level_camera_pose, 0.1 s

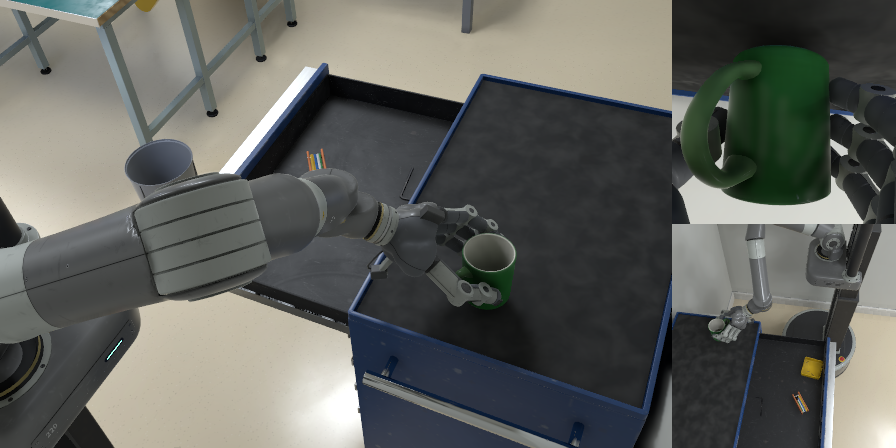R 152 882 709, 83 56 -3, 3 1 100, 70, tips 0 -51 176, 30 40 178, 0 42 178, -30 37 178. Camera 1062, -6 73 68, 100 9 0
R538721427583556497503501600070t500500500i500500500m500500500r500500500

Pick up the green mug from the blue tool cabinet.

R532716431582558497500506600056t500532494i500482497m500482497r500483497
